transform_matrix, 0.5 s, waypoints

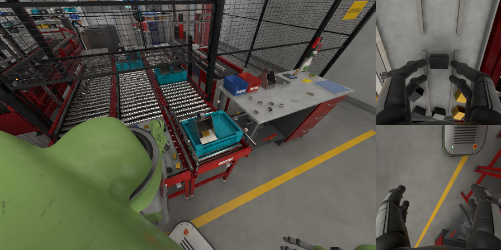R 354 -291 171, 0 0 -100, 0 100 0, 126, tips 18 -74 147, 18 74 147, -18 74 147, -18 -74 147. L 350 560 33, 0 -1 -100, 89 -45 0, 48, tips 18 32 147, 18 -32 147, -18 -32 146, -18 32 146. Base. Head 43 46. Camera 91 57 844, 51 47 -72, 68 -73 0
right matrix: -1.000 0.000 -0.002 0.354 0.000 1.000 0.000 -0.291 0.002 0.000 -1.000 0.171; gripper: 0.126; thumb: 0.018 -0.074 0.147; index: 0.018 0.074 0.147; middle: -0.018 0.074 0.147; ring: -0.018 -0.074 0.147
left matrix: 0.452 0.892 0.000 0.350 0.892 -0.452 -0.006 0.560 -0.005 0.003 -1.000 0.033; gripper: 0.048; thumb: 0.018 0.032 0.147; index: 0.018 -0.032 0.147; middle: -0.018 -0.032 0.146; ring: -0.018 0.032 0.146
base: 0.000 0.000 0.000
head: 0.750 0.799

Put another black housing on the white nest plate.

right matrix: -1.000 -0.001 0.000 0.354 -0.001 1.000 0.001 -0.291 0.000 0.001 -1.000 0.171
left matrix: 0.442 0.897 0.004 0.350 0.897 -0.442 0.001 0.559 0.002 0.003 -1.000 0.029; gripper: 0.034; thumb: 0.018 0.026 0.147; index: 0.018 -0.026 0.147; middle: -0.018 -0.024 0.146; ring: -0.018 0.024 0.147
